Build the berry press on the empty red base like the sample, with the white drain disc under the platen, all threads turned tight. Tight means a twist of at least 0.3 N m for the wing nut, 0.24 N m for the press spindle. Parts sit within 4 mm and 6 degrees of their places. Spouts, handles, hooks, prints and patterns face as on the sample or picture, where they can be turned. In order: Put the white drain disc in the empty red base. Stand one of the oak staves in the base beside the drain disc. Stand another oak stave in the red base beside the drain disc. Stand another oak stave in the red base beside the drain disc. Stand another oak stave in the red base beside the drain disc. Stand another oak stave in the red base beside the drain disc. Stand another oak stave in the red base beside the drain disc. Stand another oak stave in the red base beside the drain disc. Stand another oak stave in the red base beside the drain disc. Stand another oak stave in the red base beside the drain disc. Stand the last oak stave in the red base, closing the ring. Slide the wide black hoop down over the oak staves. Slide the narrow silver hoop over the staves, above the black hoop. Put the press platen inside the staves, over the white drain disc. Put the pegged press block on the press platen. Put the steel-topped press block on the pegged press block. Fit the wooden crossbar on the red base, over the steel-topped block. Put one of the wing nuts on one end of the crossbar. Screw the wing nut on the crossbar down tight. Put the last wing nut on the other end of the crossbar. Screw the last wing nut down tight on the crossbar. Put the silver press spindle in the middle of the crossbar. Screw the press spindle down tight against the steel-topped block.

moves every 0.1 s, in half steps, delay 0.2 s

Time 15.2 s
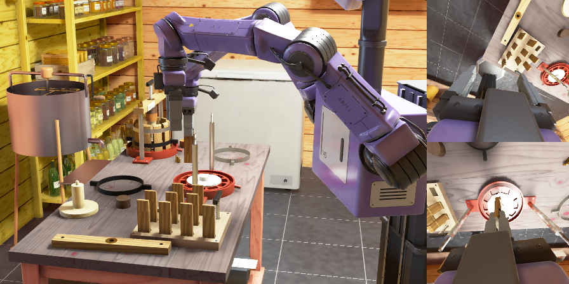C516 R480630711500600500506500600010e540533670 L477588588500600500485500599094e549540546

hold
B500500499
B500500489
B500500471
R502500501 B500500455
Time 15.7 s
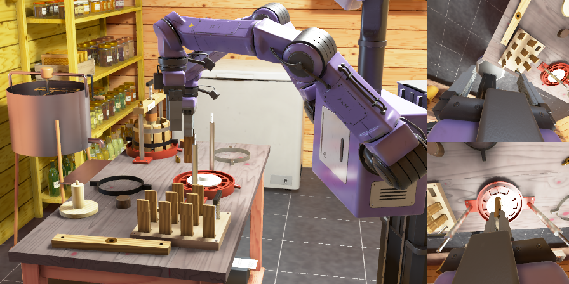C516 R480630711500600500506500600010e540533670 L477588588500600500485500599094e549540546

R503500505 L502498507 B500500451
B500500462
hold
R498498493 L499500492
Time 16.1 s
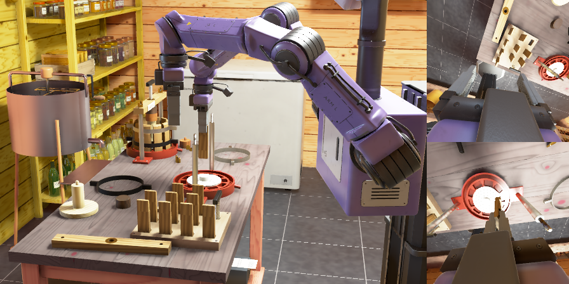C516 R494630725500600500518500598010e548533676 L476588603500600500497500600094e544540552

hold
R497498495
hold
hold
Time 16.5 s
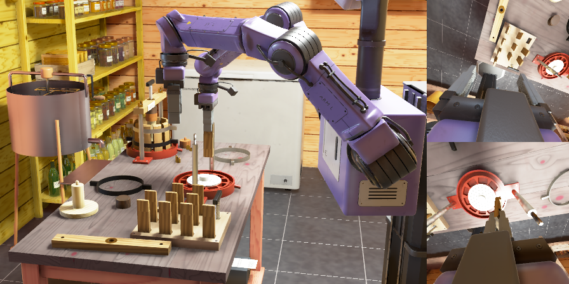C516 R496630726500600500519500598010e550533678 L476588604500600500498500600094e543540554

hold
hold
R500500497
R500514500
